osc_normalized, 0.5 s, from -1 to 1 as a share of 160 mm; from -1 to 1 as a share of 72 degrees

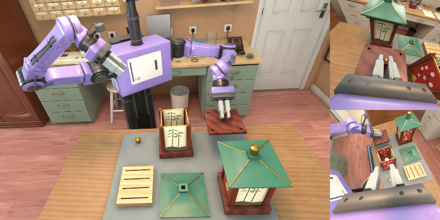R 376 -213 408, 43 56 -71, 79 -61 0, 29. L 601 115 185, 70 -42 -57, -51 -86 0, 14. Base. Camera 1050 -403 733, -70 37 -61, 51 86 -7

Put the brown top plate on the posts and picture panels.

[0.000, 0.000, 0.000, 0.000, 0.000, 0.000, 0.38, -0.275, -0.472, 0.408, 0.002, 0.001, 0.012, 0.99, 0.000, 0.000, 0.000]
